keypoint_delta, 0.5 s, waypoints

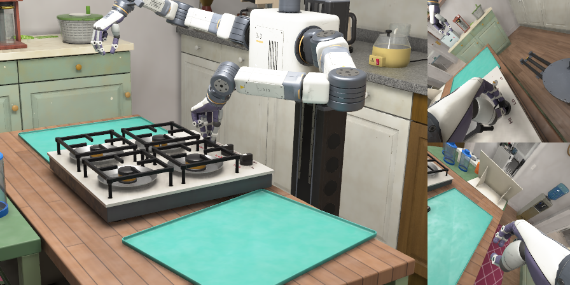R -366 363 2220, -1 100 0, -85 -1 -52, 21, tips 15 28 124, 24 65 125, 6 65 125, -10 41 65, -21 39 60. L -2 541 1791, -1 100 0, 49 1 -87, 8, tips 15 -36 124, 23 -59 125, 6 -59 125, -10 -43 56, -22 -42 51. Base. Camera 628, 0 30 95, 100 -1 0

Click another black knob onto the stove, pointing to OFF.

R497500497505500504498500499t500500500i500500500m500500500r500500499l500500500 L499496499498499508506499494t502481493i499507497m499509496r500500500l501500501 B500500500
